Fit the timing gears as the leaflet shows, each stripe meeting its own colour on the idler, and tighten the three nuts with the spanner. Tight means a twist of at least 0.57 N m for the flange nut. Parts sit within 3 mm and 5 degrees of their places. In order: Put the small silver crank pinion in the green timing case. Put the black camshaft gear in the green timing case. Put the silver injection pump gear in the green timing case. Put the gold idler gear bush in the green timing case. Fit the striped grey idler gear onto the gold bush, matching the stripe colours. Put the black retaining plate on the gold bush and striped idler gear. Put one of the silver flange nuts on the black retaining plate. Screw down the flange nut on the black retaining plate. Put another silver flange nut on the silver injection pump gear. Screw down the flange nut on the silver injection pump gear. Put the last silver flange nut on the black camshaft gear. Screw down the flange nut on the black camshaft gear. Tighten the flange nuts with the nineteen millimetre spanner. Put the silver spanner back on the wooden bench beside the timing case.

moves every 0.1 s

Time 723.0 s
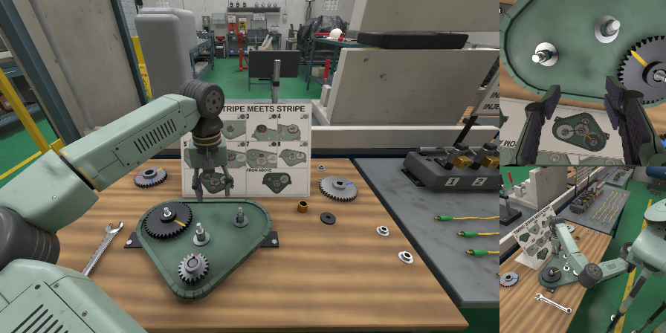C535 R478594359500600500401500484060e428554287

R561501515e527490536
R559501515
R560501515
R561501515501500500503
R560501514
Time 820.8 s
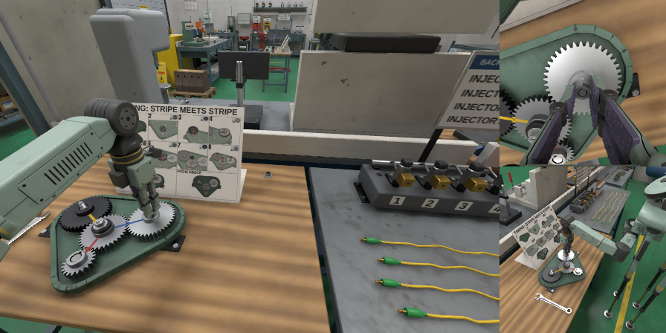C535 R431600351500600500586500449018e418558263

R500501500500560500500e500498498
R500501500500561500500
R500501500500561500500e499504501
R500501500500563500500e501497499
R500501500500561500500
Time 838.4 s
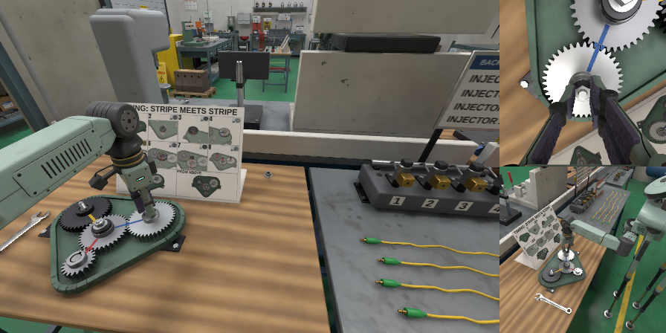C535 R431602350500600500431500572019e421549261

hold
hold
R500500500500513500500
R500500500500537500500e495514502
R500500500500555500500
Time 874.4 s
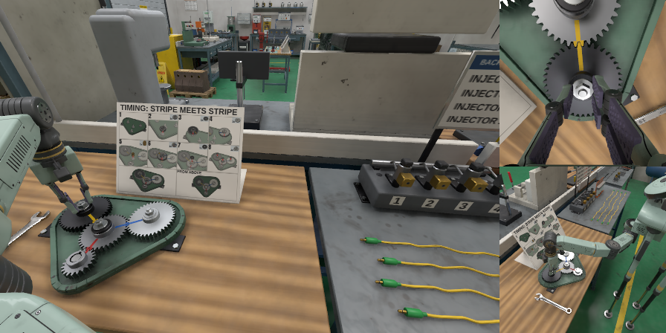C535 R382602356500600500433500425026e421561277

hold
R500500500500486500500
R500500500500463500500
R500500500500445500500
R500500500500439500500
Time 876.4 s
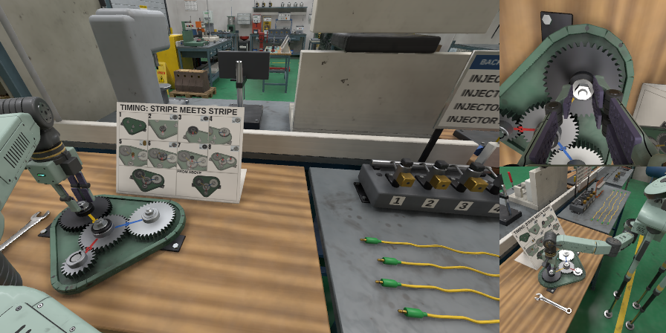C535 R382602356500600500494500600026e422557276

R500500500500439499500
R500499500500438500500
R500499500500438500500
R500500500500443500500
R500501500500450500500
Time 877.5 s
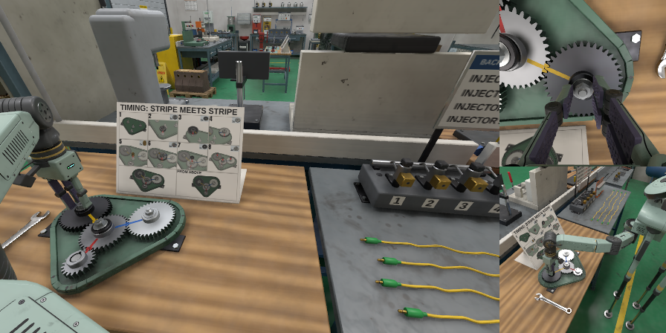C535 R382601356500600500402500520026e423554276

hold
hold
hold
hold
hold
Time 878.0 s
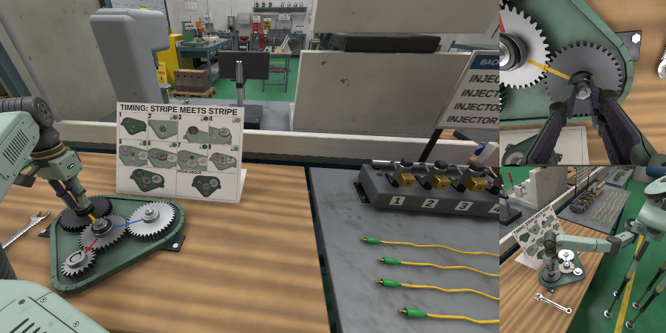C535 R382601356500600500402500520018e423554277

R500500500500514500500
R500500500500538500500
R500500500500555500500
R500500500500561500500
R500500500500561500500
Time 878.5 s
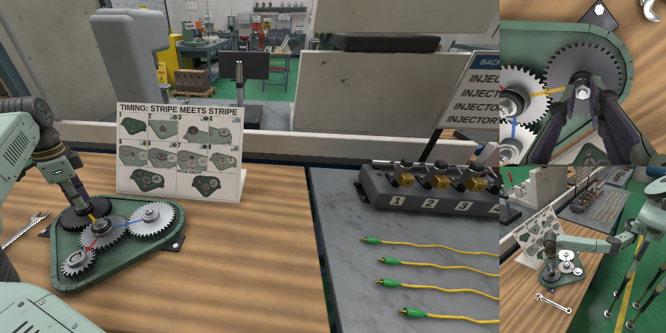C535 R382601356500600500445500584018e422555277

R500500500500563500500
R499500500500562500500
R499500500500563500500
R499500500500562500500
R500500500500562500500
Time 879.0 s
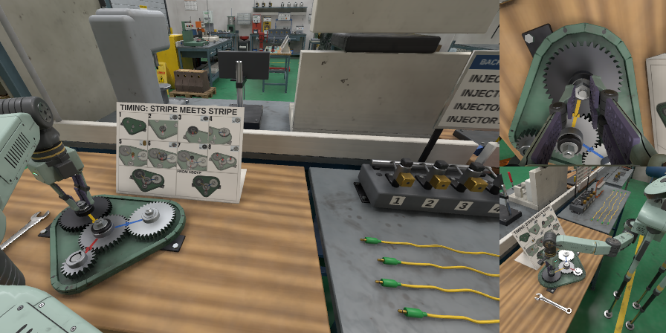C535 R382602356500600500552500586018e422557277

R500500500501562500500
R500500500501563500500
R499500500500562500500
R500500501500562500500
R500500501500561500500
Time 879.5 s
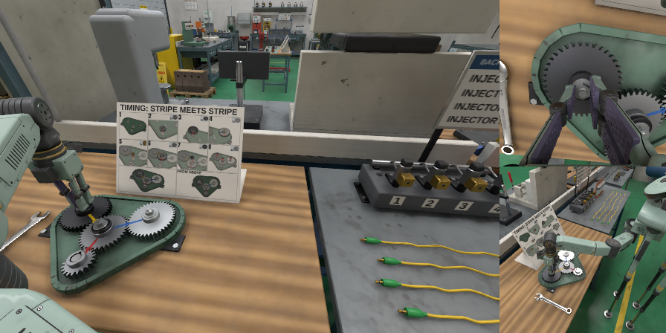C535 R382602356500600500600500491018e421559277

R500500501500561500500
R500500501501563500500
R500500500501562500500
R500500500500561500500
R500500500500561500500
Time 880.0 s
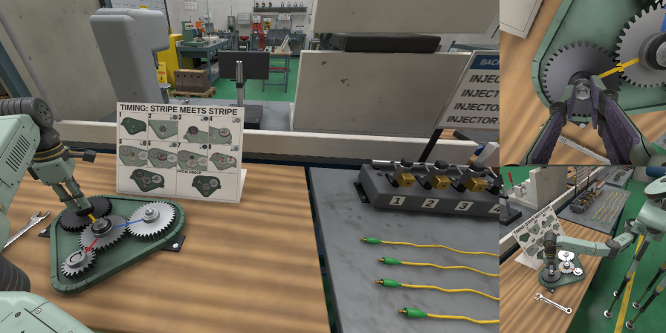C535 R382602356500600500536500407018e421560277

R500500500500563500500
R500500500500563500500
R501500500500556500500
R501500500500543500500
R500500500500530500500
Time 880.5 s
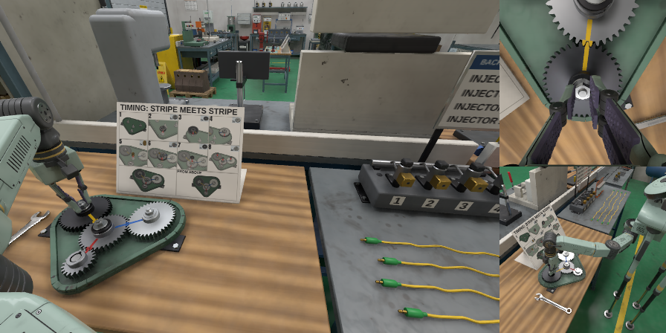C535 R382602356500600500444500417018e421561277

R500500500500519500500
R500500500500511500515
R500500500500505500508
hold
hold
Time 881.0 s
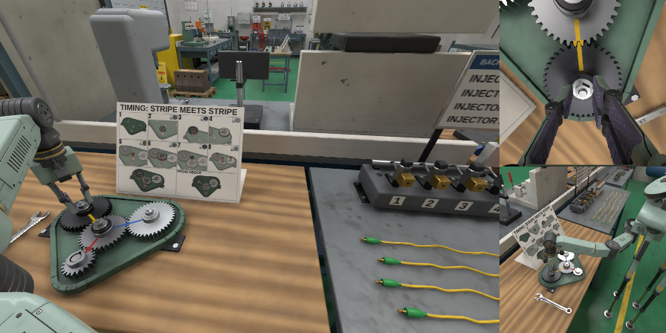C535 R382602356500600500433500426026e421561277

R500501500500486500500
R500500500500462500500
R500500500500445500500
R500500500500438500500
R500500500500438500500
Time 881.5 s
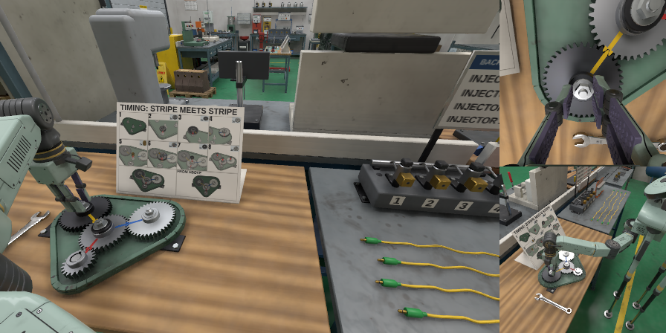C535 R382602356500600500507500400026e421561277

R500499500500438500500
R500500500500439500500
R500500500500439500500
R500500500500438500500
R500500500500438500500
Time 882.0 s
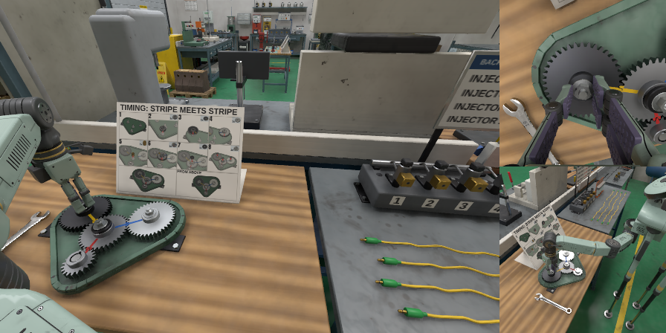C535 R382602356500600500593500462026e421559277

R500500500500437500500
R500500500500438500500
R500500500500438500500e500500499
R500500499500438500500
R500500499500438500500
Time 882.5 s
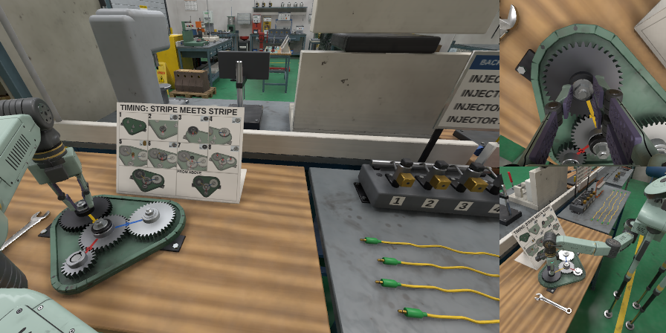C535 R382602356500600500574500567026e421559277

R500499500500439500500
R500500500500438500500
R500500500500437500500
R500500500500437500500
R500500500500439500500
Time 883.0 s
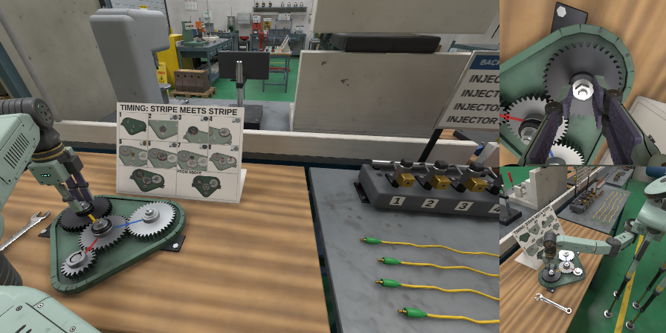C535 R382602356500600500472500596026e422557276

R500500500500439500500
R500500500500438500500
R500500500500442500500
R500500500500450500500
R500500500500464500500
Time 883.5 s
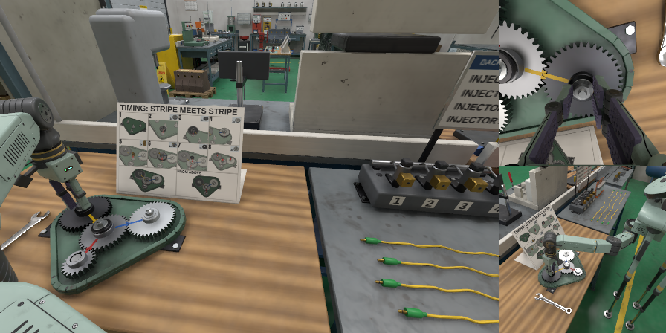C535 R382602356500600500404500528026e423555276

R500500500500483500500
R500500500500496500500
hold
hold
R500500500500500500487
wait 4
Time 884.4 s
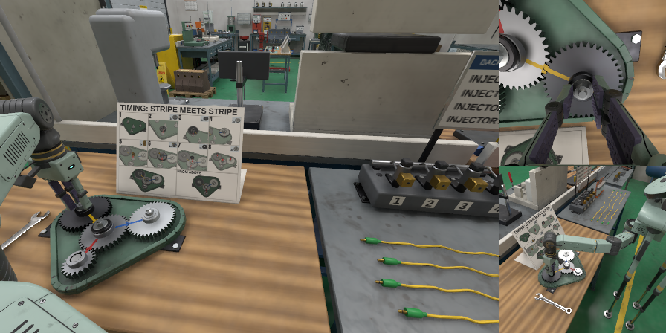C535 R382602356500600500402500520024e423554276

hold
hold
hold
hold
R500500500500500500494
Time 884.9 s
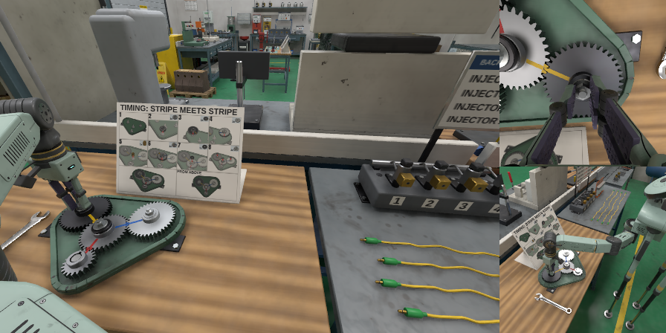C535 R382602356500600500402500520018e423554276

R500500500500512500500
R500500500500532500500
R500500500500547500500
R500500500500553500500
R500500500500553500500
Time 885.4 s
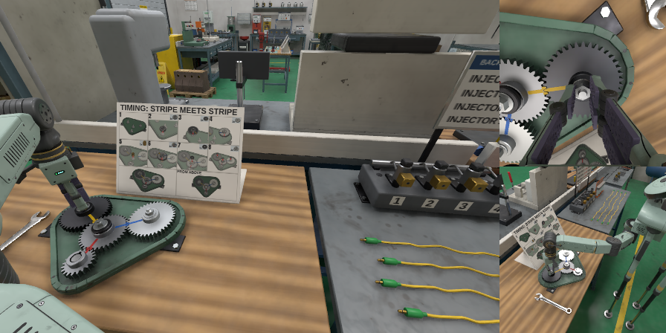C535 R382602356500600500437500578018e422556276

R500500500500553500500
R500500500500552500500
R500500500500553500500
R500500500500554500500
R500500500500554500500
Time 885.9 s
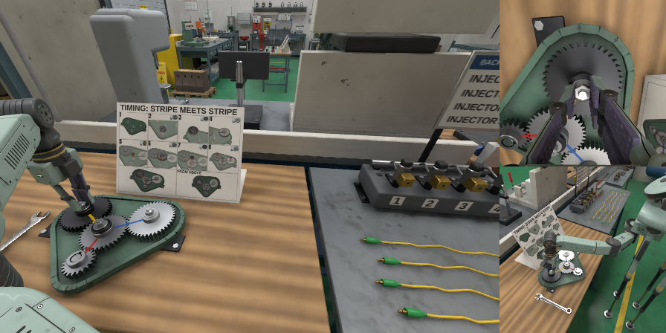C535 R382602356500600500528500596018e422557276

R500500500500553500500
R500500500500553500500
R500500500500554500500
R500500500500554500500
R500500500500554500500
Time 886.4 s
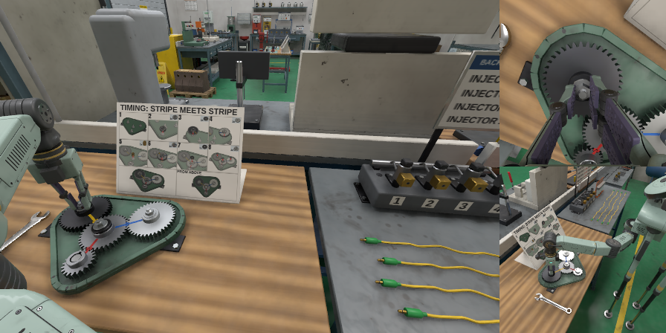C535 R382602356500600500595500531018e421559277

R500500500500553500500
R500500500500553500500
R500500500500554500500
R500500500500553500500
R500500500500553500500
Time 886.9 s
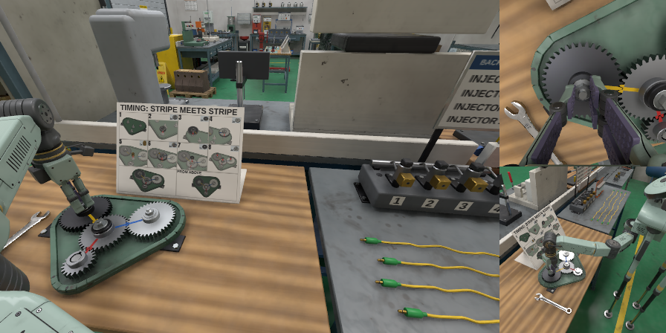C535 R382602356500600500580500440018e421560277

R500500500500553500500
R500500500500553500500
R500500500500550500500
R500500500500544500500
R500500500500534500500
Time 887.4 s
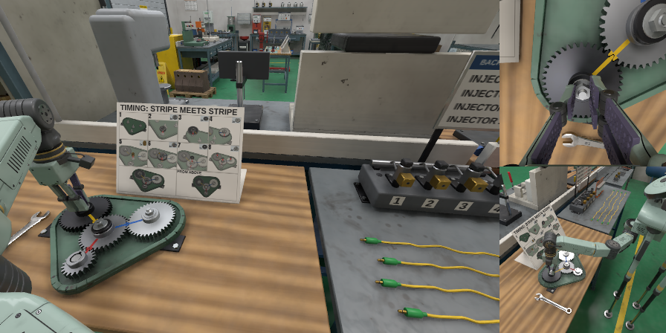C535 R382602356500600500506500400018e421561277

R500500500500525500500
R500500500500519500500
R500500500500513500500
R500500500500508500500
R500500500500505500500
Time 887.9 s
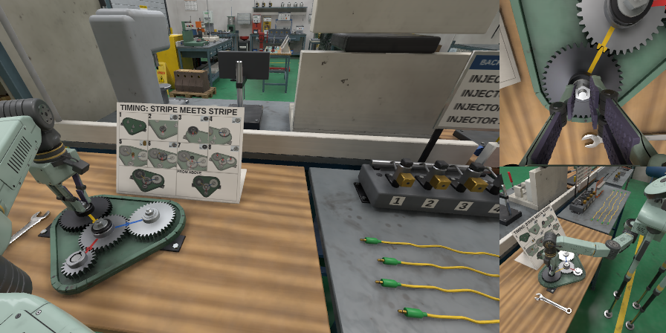C535 R382602356500600500480500402018e421561277

R500500500500503500500
hold
hold
R500500500500501500515
R500500500500501500513
hold
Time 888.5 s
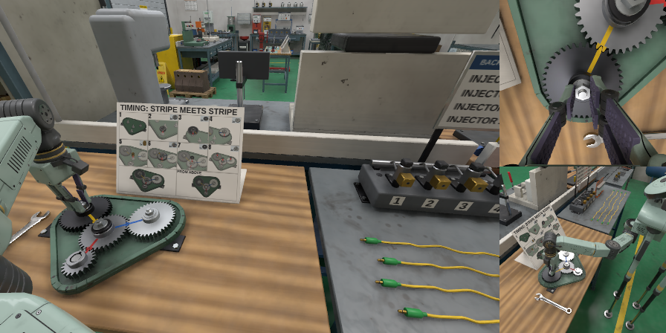C535 R382602356500600500478500402022e421561277

hold
hold
hold
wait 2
R500491500
R500482500
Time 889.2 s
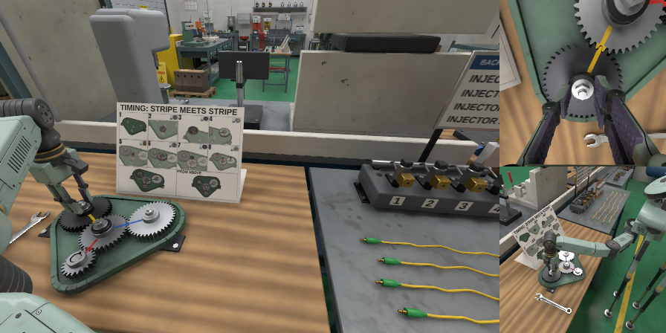C535 R382601356500600500478500402031e421561277

R500476500
R500479501
R500488501
R500496500
hold
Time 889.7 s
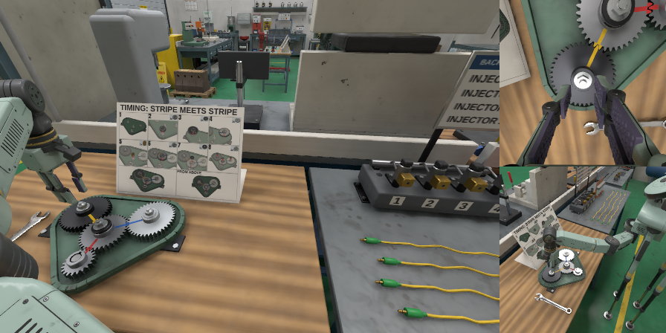C535 R382593356500600500478500402031e423557280

hold
B500502501
B499509505
B498518511
B497527516
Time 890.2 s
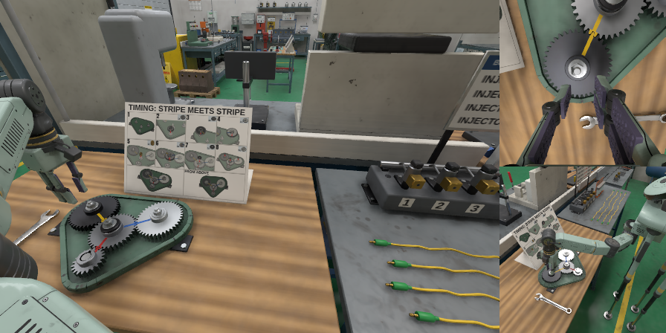C535 R382593356500600500478500402031e425557280

B497533520
B497536521
B497536521
B497534520
B497527517
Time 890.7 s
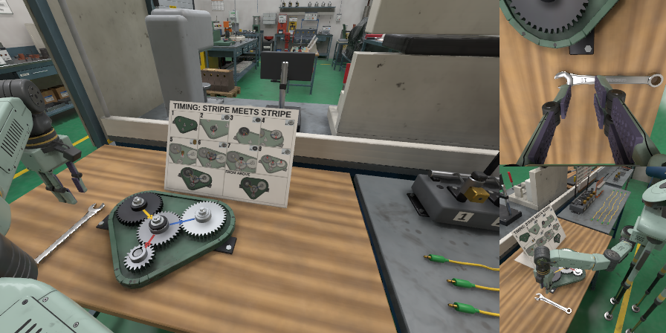C535 R382593356500600500478500402031e426557280

B498519512
B499510506
hold
hold
hold
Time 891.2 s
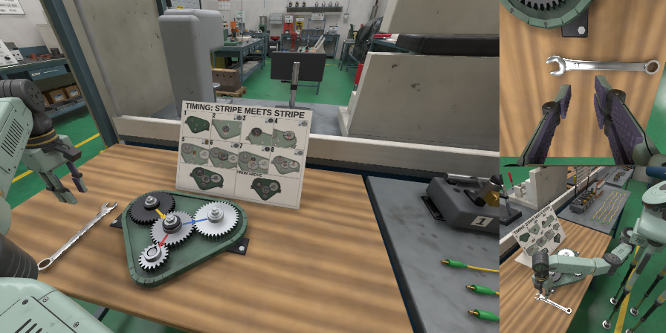C535 R382593356500600500478500403031e423557280

hold
hold
hold
R500500500500499500500
R500503500500493500500
R501506499500484500503
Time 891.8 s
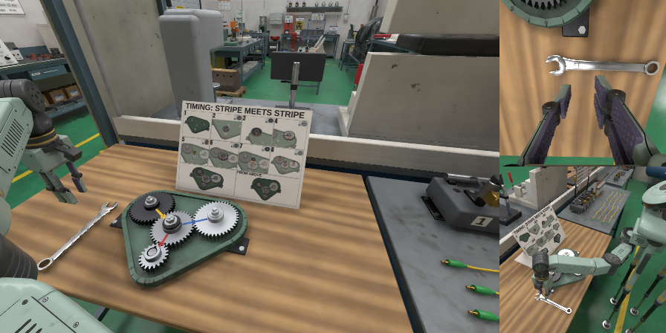C535 R382594356500600500482500402031e423557279

R502510498500472500500
R503513497500462500503
R503516497500457500500
R503516497500454500500
R503516497500453500500
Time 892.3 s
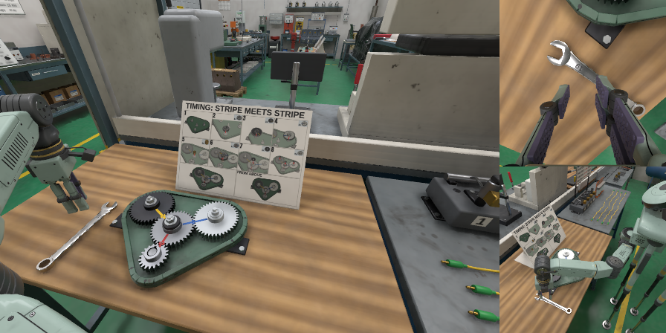C535 R384600355500600500547500412035e421559275

R503516497500454500503
R503516497500455500500
R503515498500458500500
R503512498500467500500
R501508498501477500500
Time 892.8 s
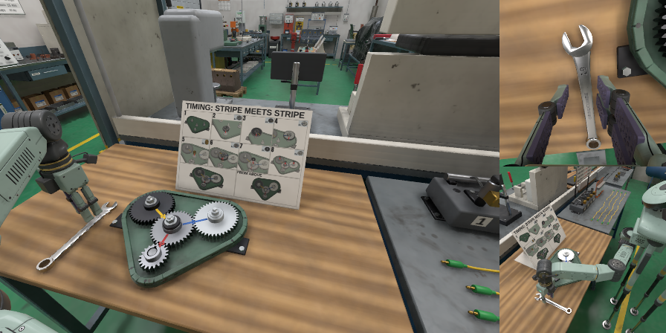C535 R385608354500600499594500467038e419562271

R501504499501488500500
hold
hold
hold
R500507500500500499497
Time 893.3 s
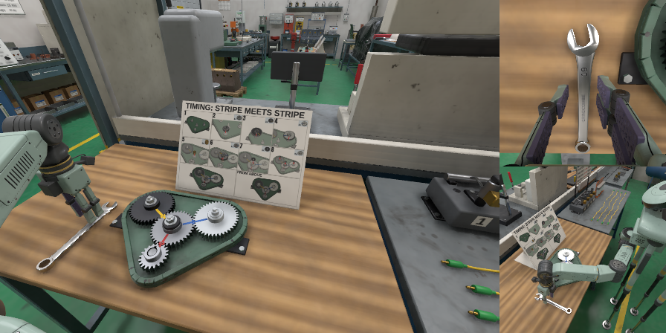C535 R385609353500600500597500477038e418562270

R501513500499500499492
R501517500
R501515501
R500510500
hold
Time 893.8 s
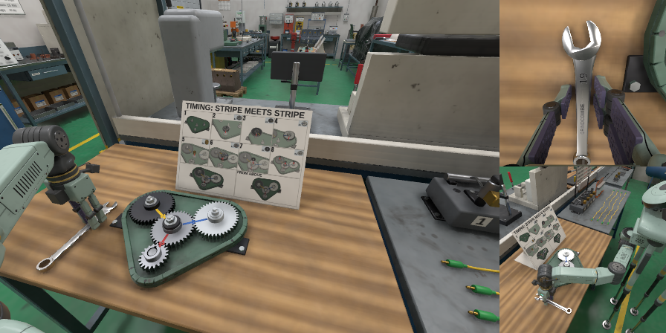C535 R386616354500600499597499477030e418565270

hold
R500500500500500500494
hold
hold
hold
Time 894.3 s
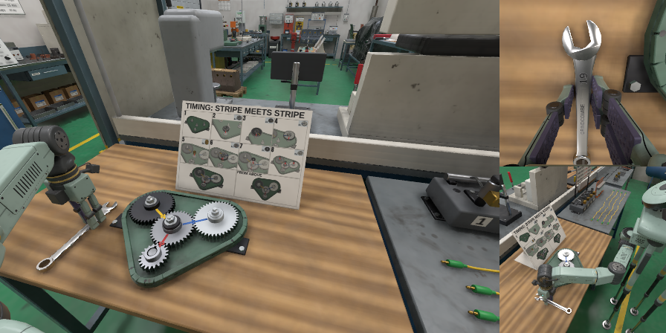C535 R386616354500600499597499477024e418565270

R500500500500500500476
hold
hold
hold
hold
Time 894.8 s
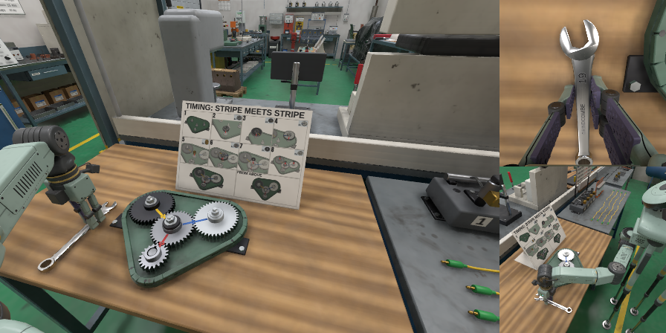C535 R386616354500600499597499477021e418565270

hold
hold
hold
R500488500
R502475499
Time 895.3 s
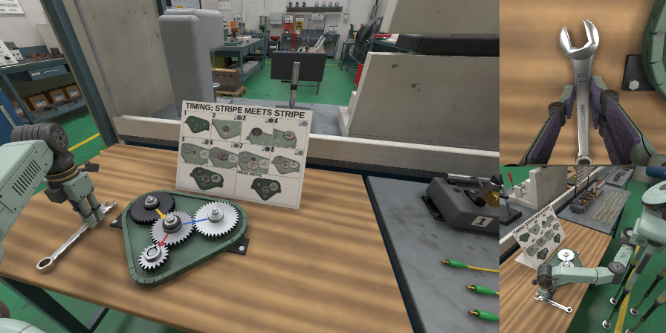C535 R386613353501600499597499477020e418565270

R509460497501499500500
R518453494500498500500
R531456489500497500500
R544467485500496500500
R553483482499495500500
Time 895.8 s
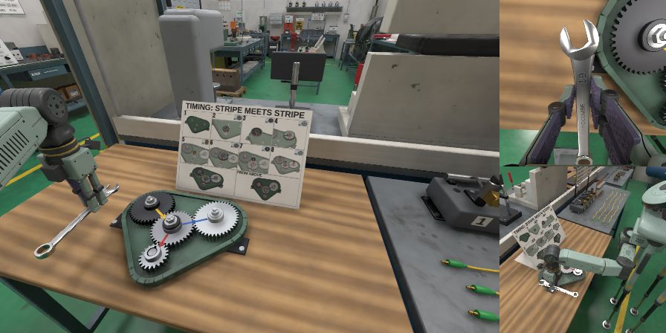C535 R401594349499600501598501483020e419554263

R556493481499495499500
R557499481499494499500
R554500482499495499500
R543507485499496499500
R529515490500497498500
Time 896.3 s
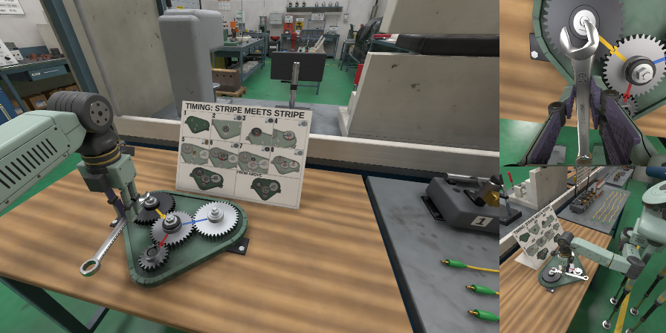C535 R426595340499600500600501491020e419550252

R514520495
R505519499
R501512500
hold
hold
hold
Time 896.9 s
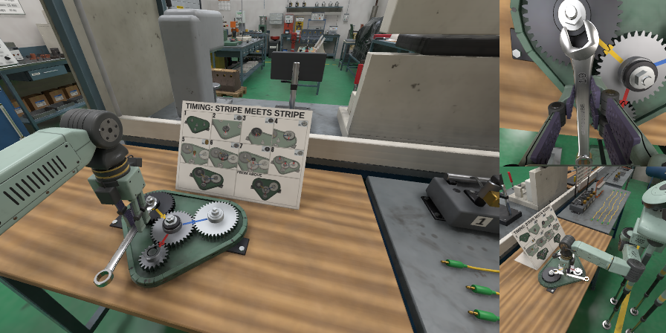C535 R429602339500600500600500492020e418553250

hold
R499499502
R499499504
R499500503499500501500
R500500503
R500500503
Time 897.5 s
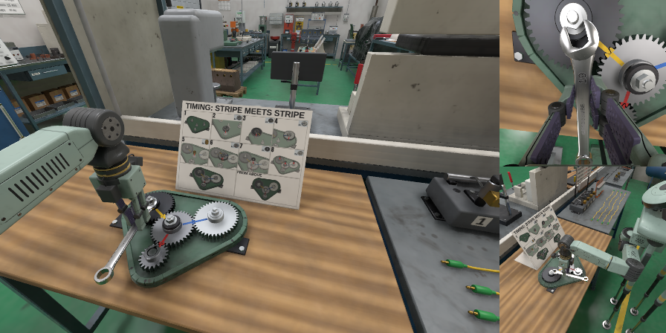C535 R429602340500600499600500492020e418553252

R499499504
R499499505
R499499506
R498500506
R498500506
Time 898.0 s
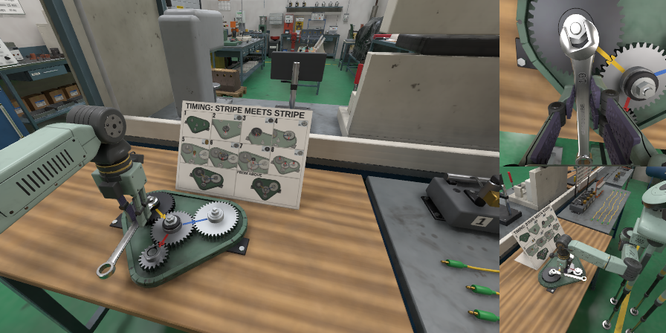C535 R428602343500600499600500492020e418553255

R499500505
R499499504
hold
hold
hold
